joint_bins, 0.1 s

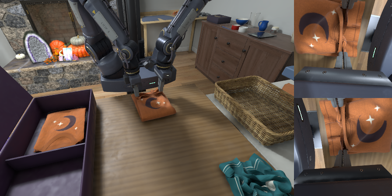R joints -28 31 4 131 -32 31 -34, 291 -53 52, 0 7 -100, 100 7 0, 2. L joints -2 31 30 135 -52 38 -10, 282 77 51, 0 -7 -100, -100 -7 1, 3. Torso joints 461. Base. Camera 888 -129 485, -77 17 -61, 23 97 -3

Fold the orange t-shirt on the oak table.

125 132 124 130 124 121 133 0 124 132 123 130 119 123 137 0 128 128 128 128
